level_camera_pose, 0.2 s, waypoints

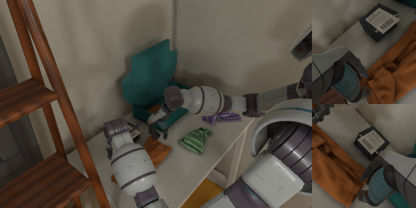R 11 931 1008, 23 97 -10, -89 25 38, 25, tips 21 35 153, 30 81 154, 6 81 154. L -168 917 807, 24 94 -25, 63 -34 -70, 25, tips 21 -35 153, 30 -81 155, 6 -81 154. Base. Camera 999, -1 58 81, 100 1 0
R503733502523597490411525538025t500500500i500500500m500500500 L458729452524594475563466430025t500500500i500500500m500500500 B500500500

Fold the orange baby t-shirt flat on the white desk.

R503729501518598494407519530030t501498500i500501500m500502500 L458725450519596481566473429031t501502500i500498500m500498500
